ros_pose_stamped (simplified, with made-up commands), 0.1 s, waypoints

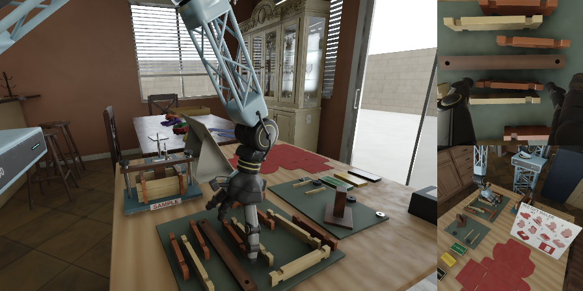R 639 -120 40, -24 -1 -97, 0 100 -1, 152, tips 0 -90 176, 30 123 159, 0 87 178, -30 125 157. Base. Camera 411 -573 439, 37 88 -29, 92 -40 -4
pose: {position: {x: 0.6390, y: -0.1199, z: 0.0404}, orientation: {x: 0.001, y: -0.993, z: 0.005, w: 0.120}}
gripper: {position: 0.1523}
thumb: {thumb_x: 0.0000, thumb_y: -0.0896, thumb_z: 0.1760}
index: {index_x: 0.0303, index_y: 0.1226, index_z: 0.1590}
middle: {middle_x: 0.0000, middle_y: 0.0873, middle_z: 0.1779}
ring: {ring_x: -0.0303, ring_y: 0.1246, ring_z: 0.1571}
base: {forward: 0.0000, left: 0.0000, turn_left: 0.000}

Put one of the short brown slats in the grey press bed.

pose: {position: {x: 0.6378, y: -0.1199, z: 0.0398}, orientation: {x: -0.001, y: -0.993, z: 0.003, w: 0.120}}
gripper: {position: 0.1213}
thumb: {thumb_x: 0.0000, thumb_y: -0.0748, thumb_z: 0.1762}
index: {index_x: 0.0303, index_y: 0.1243, index_z: 0.1575}
middle: {middle_x: 0.0000, middle_y: 0.0715, middle_z: 0.1781}
ring: {ring_x: -0.0303, ring_y: 0.1246, ring_z: 0.1573}
base: {forward: 0.0002, left: 0.0000, turn_left: 0.000}
